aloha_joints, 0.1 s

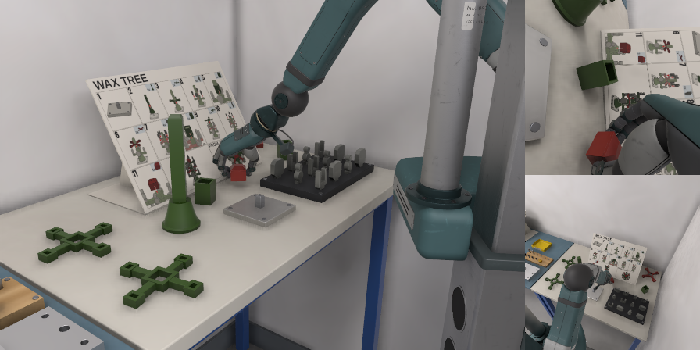R joints -63 36 112 -14 -44, 342 518 842, 49 4 -87, -11 99 -1, 32, tips 15 24 124, 22 70 125, 4 72 125. Torso joints 580. Base. Camera -727 365 1220, 94 8 -34, 9 -100 1
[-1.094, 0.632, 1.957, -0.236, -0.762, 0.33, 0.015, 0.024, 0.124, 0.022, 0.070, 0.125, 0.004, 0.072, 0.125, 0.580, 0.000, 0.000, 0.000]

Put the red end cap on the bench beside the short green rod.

[-1.141, 0.521, 2.043, -0.210, -0.760, 0.18, 0.016, 0.034, 0.122, 0.021, 0.063, 0.124, 0.004, 0.068, 0.124, 0.580, 0.000, 0.000, 0.000]
